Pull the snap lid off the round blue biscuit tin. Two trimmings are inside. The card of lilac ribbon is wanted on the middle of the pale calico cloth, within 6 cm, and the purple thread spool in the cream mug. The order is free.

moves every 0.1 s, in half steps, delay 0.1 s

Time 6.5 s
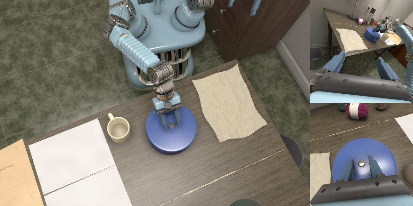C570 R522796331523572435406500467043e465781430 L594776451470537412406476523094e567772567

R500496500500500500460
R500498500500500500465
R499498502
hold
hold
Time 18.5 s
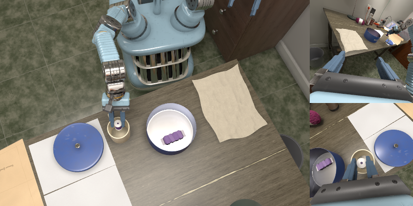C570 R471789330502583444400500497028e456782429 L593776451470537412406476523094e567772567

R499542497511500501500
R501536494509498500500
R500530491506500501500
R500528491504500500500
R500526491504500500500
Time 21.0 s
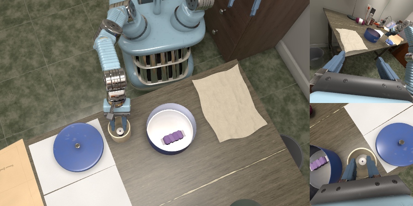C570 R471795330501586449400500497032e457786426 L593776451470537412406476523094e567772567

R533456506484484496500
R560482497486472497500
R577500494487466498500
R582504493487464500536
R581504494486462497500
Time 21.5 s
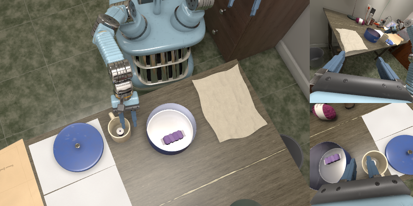C570 R483789330513579441402500478032e454782431 L593776451470537412406476523094e567772567

R581502494486462497500
R581502496486464497500
R583504495487462498500
R581504496487462498500
R581504496486464497500
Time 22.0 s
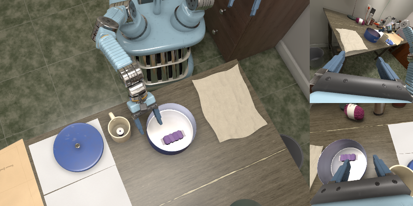C570 R504791328534572440415497448068e453783429 L593776451470537412406476523094e567772567

R581502496486464497500
R581504496487462498500
R578508497487462498500
R571512498487464498500
R554526500491464500500
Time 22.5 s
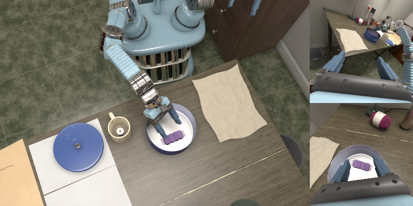C570 R524793327553565446435491425068e459790423 L594776451470537412406476523094e567772567

R535540498494462504500
R514552498497464505500
R503554499499470506500
R496544500501478507500
R496530500500484504500
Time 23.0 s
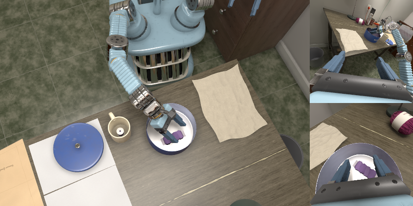C570 R530804326564566461460486410068e465798417 L594776451470537412406476523094e567772567

R499514502
hold
hold
hold
hold
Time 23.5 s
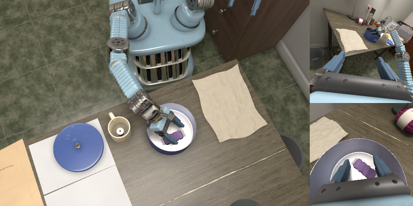C570 R530808326566567464465485408068e466801415 L594776451470537412406476523094e567772567

R499508502502496501500
R499518502504494502500
R501526503504492502500
R500526504504492502500
R501524503504492502500
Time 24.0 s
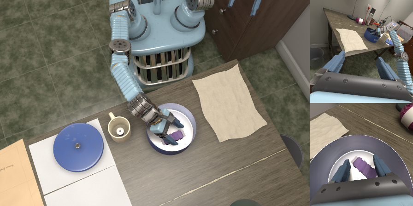C570 R530812326566568468469487406068e468803415 L594776451470537412406476523094e567772567

R499520502501494503500
R501512503501496503500
hold
hold
R499496502500500500460
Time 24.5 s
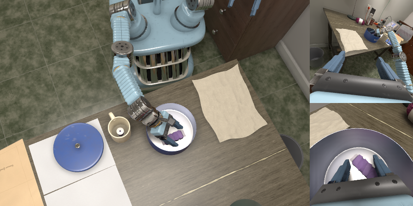C570 R530816326566569472473488405068e470805413 L594776451470537412406476523094e567772567

R499496502500500500460
R499498502500500500460
R499498502500500500473
hold
hold
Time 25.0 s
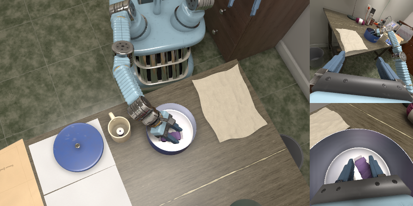C570 R530816326566569472473488405044e471805414 L594776451470537412406476523094e567772567

hold
hold
hold
hold
R501502503
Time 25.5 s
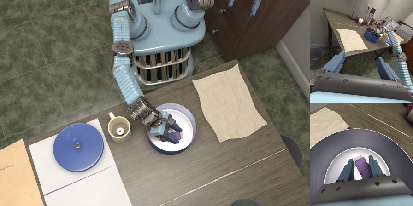C570 R530816326566570472473488405044e471805414 L594776451470537412406476523094e567772567

hold
hold
hold
hold
R504484505501506498504
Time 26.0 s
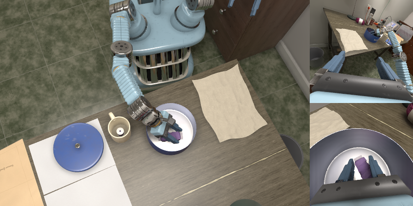C570 R530816326566569472473487405044e469805413 L594776451470537412406476523094e567772567

R511464510500514496500
R517432515499522493500
R521414520499528493500
R524406519497530492500
R522414518497530492500
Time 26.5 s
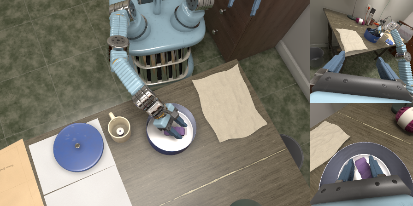C570 R534803329564567461457489410044e466799417 L594776451470537412406476523094e567772567

R515434514498522495500
R511454510499516497500
R504476505
R501488503
hold
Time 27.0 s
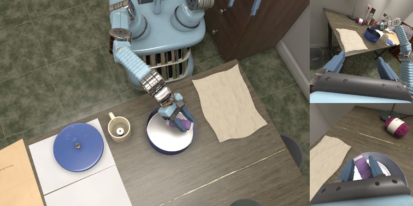C570 R537791331559564452444490418044e468792421 L594776451470537412406476523094e567772567

hold
hold
hold
hold
hold
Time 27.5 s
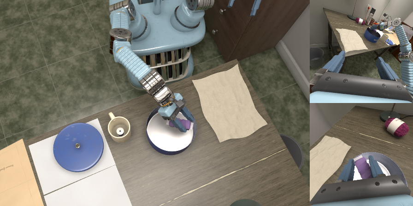C570 R537791331559564452444490418044e468792421 L594776451470537412406476523094e567772567

hold
R514486512501502498500
R534478522e518486514
R564476542500504491500e502474519
R584482554498506486500e484474523
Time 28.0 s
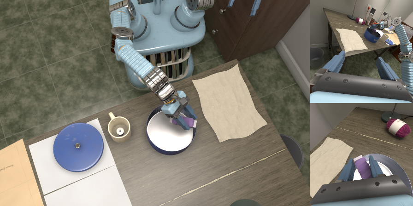C570 R541789334560564451443491418044e470790422 L594776451470537412406476523094e567772567

R595494564498506481500e477474522
R599502566497506483500
R600516563501508489500
R601530554504508500500
R601544545509508513500
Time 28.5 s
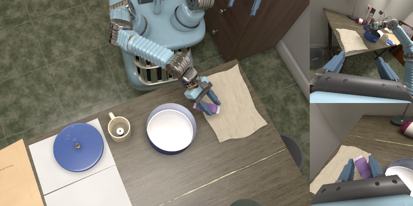C570 R565790349563556447437497422044e469784428 L594776451470537412406476523094e567772567

R596554540510508521500
R589564537510508521500
R578568533507506517500
R558568527506504510500
R536560521
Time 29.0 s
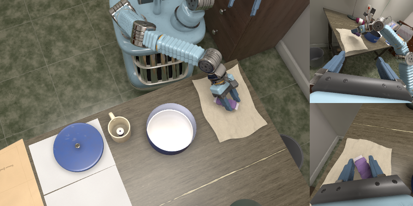C570 R588806357551569449434494426044e492788429 L594776451470537412406476523094e567772567

R515546510500502500500
R506532505
R500514504
hold
R497496501
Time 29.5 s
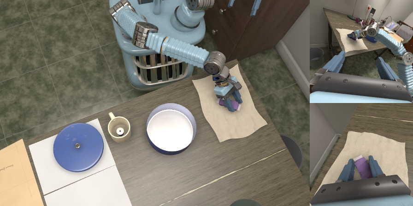C570 R592815359550570448433493426044e494790429 L594776451470537412406476523094e567772567

hold
hold
hold
hold
R496494498
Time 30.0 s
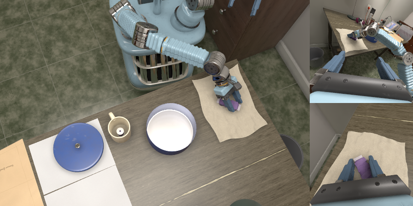C570 R592815359550570448433494426044e494790429 L594776451470537412406476523094e567772567

hold
hold
hold
R499496502500500500516
hold
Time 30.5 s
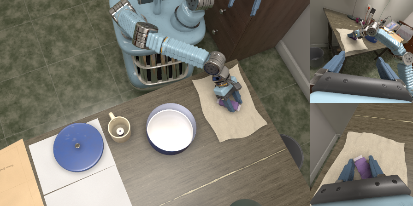C570 R591815359550570448433494426045e494790429 L594776451470537412406476523094e567772567

hold
hold
R496494503500500500520
R491482509
R484468514
